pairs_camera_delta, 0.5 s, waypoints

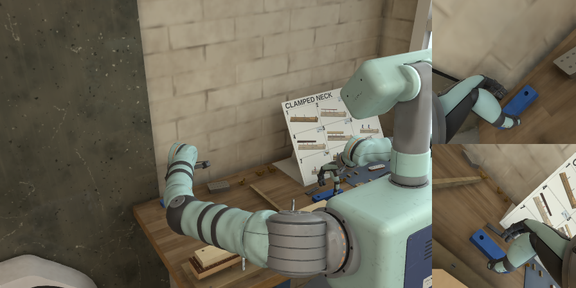R 369 143 1321, 4 89 45, -45 -38 81, 50, tips 13 8 104, 17 71 105, 3 70 105. L -131 155 1337, 3 89 45, 52 37 -77, 51, tips 13 -7 105, 18 -70 105, 3 -71 105. Base. Camera 775, -4 -89 -45

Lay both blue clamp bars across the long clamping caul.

R: position x=+1 y=+13 z=+8 grip=-10 thumb thumb_x=+0 thumb_y=+5 thumb_z=+0 index index_x=+0 index_y=-5 index_z=+0 middle middle_x=+0 middle_y=-5 middle_z=+0 | L: position x=+1 y=+12 z=+8 grip=-9 thumb thumb_x=+0 thumb_y=-4 thumb_z=+0 index index_x=+0 index_y=+5 index_z=+0 middle middle_x=+0 middle_y=+5 middle_z=+0 | base forward=+0 left=+0 turn_left=+0.0
